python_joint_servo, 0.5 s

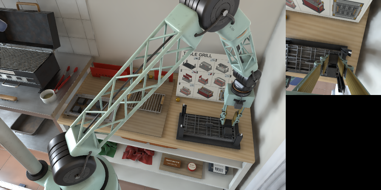R joints 39 46 102 0 32 -51, 641 -498 85, 0 0 -100, 20 -98 0, 41. Torso joints 153. Base. Camera -176 -402 1054, 61 32 -72, 41 -91 -5
arm.servo_j([0.684, 0.805, 1.779, -0.002, 0.553, -0.885])
arm.gripper.move(0.041)
torso.move(0.153)
base.move(0.000, 0.000, 0.000)

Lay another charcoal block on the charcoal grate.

arm.servo_j([0.682, 0.784, 1.780, -0.002, 0.573, -0.884])
arm.gripper.move(0.049)
